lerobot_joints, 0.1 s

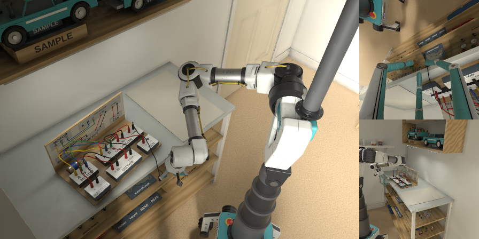R joints 78 13 -110 118 64 -100 116, 427 -2 855, 20 -34 -92, 97 -7 23, 35, tips 0 -24 199, 21 12 199, -20 12 199. Torso joints 419. Base. Camera 284 821 2107, 9 -67 -73, -98 -19 4
{"j1.pos": 77.6, "j2.pos": 12.8, "j3.pos": -109.7, "j4.pos": 117.7, "j5.pos": 63.5, "j6.pos": -99.6, "j7.pos": 115.9, "grip.pos": 20, "thumb_x.pos": 0.0, "thumb_y.pos": -24.4, "thumb_z.pos": 199.5, "index_x.pos": 21.0, "index_y.pos": 12.2, "index_z.pos": 199.1, "middle_x.pos": -20.4, "middle_y.pos": 12.0, "middle_z.pos": 199.2, "t1.pos": 419.4, "forward.pos": 0.0, "left.pos": 0.0, "turn_left.pos": 0.0}

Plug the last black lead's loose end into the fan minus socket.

{"j1.pos": 72.3, "j2.pos": 8.3, "j3.pos": -113.0, "j4.pos": 110.3, "j5.pos": 58.1, "j6.pos": -99.2, "j7.pos": 127.4, "grip.pos": 20, "thumb_x.pos": 0.0, "thumb_y.pos": -24.4, "thumb_z.pos": 199.5, "index_x.pos": 21.3, "index_y.pos": 12.3, "index_z.pos": 199.2, "middle_x.pos": -20.0, "middle_y.pos": 11.8, "middle_z.pos": 198.6, "t1.pos": 418.4, "forward.pos": -0.2, "left.pos": 0.0, "turn_left.pos": 0.0}
